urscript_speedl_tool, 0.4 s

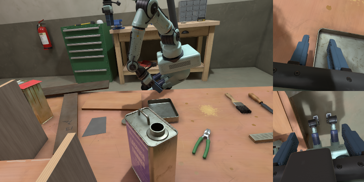R -207 34 1268, 0 100 0, 9 0 100, 94. L 107 412 824, 67 74 3, 5 0 -100, 39. Camera 520, -4 45 89, 100 8 0

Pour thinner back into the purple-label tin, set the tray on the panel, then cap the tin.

speedl(in_tool([0.000, 0.000, 0.000, 0.00, 0.00, 0.00]), a=5) # right
rq_move(0) # right
speedl(in_tool([-0.083, 0.001, 0.091, 0.00, 0.00, 0.00]), a=5) # left
rq_move(149) # left
